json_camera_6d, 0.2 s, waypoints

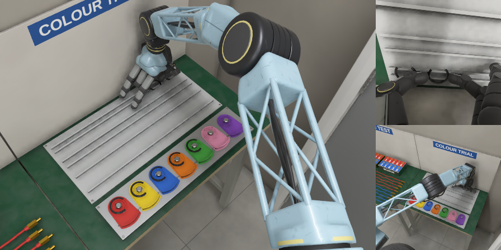R -119 -145 1257, -11 55 82, -70 55 -46, 41, tips 0 -33 158, 30 118 163, 0 31 160, -30 118 162. Camera 951, 6 -58 -81
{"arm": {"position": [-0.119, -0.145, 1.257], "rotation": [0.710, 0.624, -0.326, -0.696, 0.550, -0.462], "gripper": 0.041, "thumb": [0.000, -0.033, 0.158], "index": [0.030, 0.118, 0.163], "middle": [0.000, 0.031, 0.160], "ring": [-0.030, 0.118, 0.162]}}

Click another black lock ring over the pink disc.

{"arm": {"position": [-0.118, -0.152, 1.246], "rotation": [0.716, 0.619, -0.322, -0.689, 0.555, -0.465], "gripper": 0.026, "thumb": [0.000, -0.031, 0.157], "index": [0.030, 0.112, 0.167], "middle": [0.000, 0.028, 0.159], "ring": [-0.030, 0.112, 0.167]}}
